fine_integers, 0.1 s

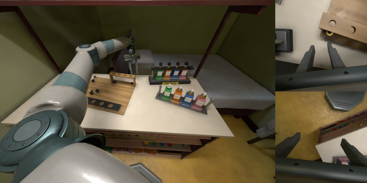R 438 -282 258, 0 0 -100, 0 100 0, 128. L 695 469 97, -10 -21 -97, -73 68 -7, 40. Base. Head 34 44. Camera 123 47 553, 59 40 -70, 56 -83 0
43846,-28240,25829,-8,-31403,-8,12800,69482,46916,9663,11657,-27231,2288,3970,0,0,0,5938,7691

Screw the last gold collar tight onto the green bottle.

43844,-28268,25814,-7,-31396,0,12800,67540,49456,6467,13661,-24467,3490,3970,-5,-3,-3,5931,7690
